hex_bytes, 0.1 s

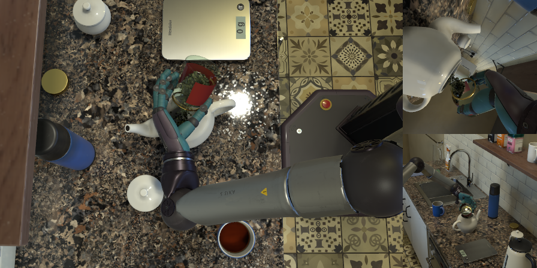R -25 841 235, 54 16 83, -84 4 54, 68, tips 20 11 128, 25 94 127, 1 94 131, -13 107 122, -28 104 102. Camera 1022, -1 98 18, 100 1 0

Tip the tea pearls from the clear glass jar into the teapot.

8048007EE803793809731800800800800800800800800800800800800800800800
